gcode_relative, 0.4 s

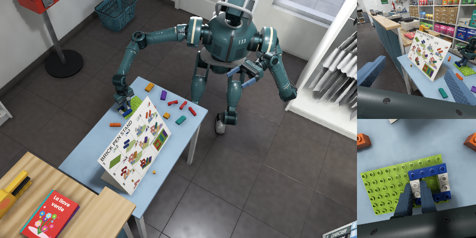R 451 -542 31, 12 16 -98, 80 -61 0, 14. L 446 32 402, 63 -75 -20, -77 -56 -31, 110. Base. Camera 1392 -167 1447, -54 -4 -84, -15 99 5

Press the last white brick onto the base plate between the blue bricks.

T1 G91 G1 X0.5 Y1.2 Z-11.4 A0.0 B0.0 C0.0 S8.4
